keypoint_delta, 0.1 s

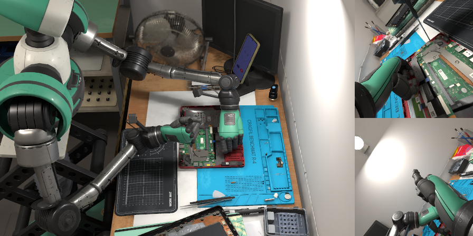R 15 1031 1135, 74 -30 60, 59 -12 -80, 0, tips 54 100 77, 23 46 56, 5 45 53, -13 42 46, -28 41 44. L 86 1236 1175, 0 100 1, 3 -1 100, 1, tips 18 -35 106, 18 -59 108, 7 -44 74, -10 -40 65, -21 -39 59. Base. Camera 1246, -4 68 73, 100 6 0

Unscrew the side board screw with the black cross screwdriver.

R508504492469496526474496531t501500500i500502499m500503499r500502499l500501500 L500506500500500506500500497i499496503m500500501r500500500l501501499 B500500500
